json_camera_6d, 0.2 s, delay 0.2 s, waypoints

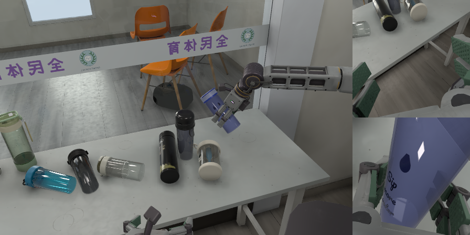R 189 -1 1189, -36 63 69, 59 -42 69, 64. L -28 252 673, 26 0 97, 96 -5 -26, 112. Camera 751, -4 -84 -54
{"right": {"position": [0.189, -0.001, 1.189], "rotation": [-0.724, -0.655, 0.219, 0.589, -0.421, 0.690], "gripper": 0.064}, "left": {"position": [-0.028, 0.252, 0.673], "rotation": [-0.045, -0.999, 0.014, 0.964, -0.047, -0.262], "gripper": 0.112}}

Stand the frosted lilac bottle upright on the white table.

{"right": {"position": [0.183, -0.022, 1.210], "rotation": [-0.584, -0.811, -0.002, 0.590, -0.426, 0.686], "gripper": 0.049}, "left": {"position": [-0.028, 0.252, 0.673], "rotation": [-0.045, -0.999, 0.013, 0.964, -0.046, -0.261], "gripper": 0.112}}
